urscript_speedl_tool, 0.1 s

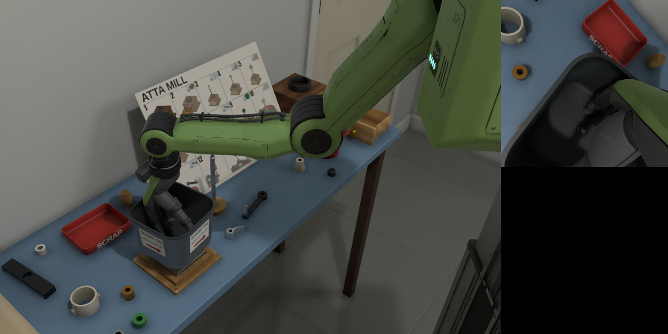R -136 751 766, 52 81 -28, -68 59 44, 86, tips 22 1 127, 24 105 124, 4 100 127, -10 40 66. Base. Camera 861, 1 61 79, 100 -2 0

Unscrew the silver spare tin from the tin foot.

speedl(in_tool([-0.004, -0.006, 0.005, -0.04, -0.41, -0.56]), a=5)
rq_move(0)
set_thumb([-0.019, -0.019, -0.021])
set_index([0.000, 0.000, 0.000])
set_middle([0.014, 0.014, -0.012])
set_ring([0.000, 0.000, 0.000])
set_base([0.000, 0.000, 0.00])
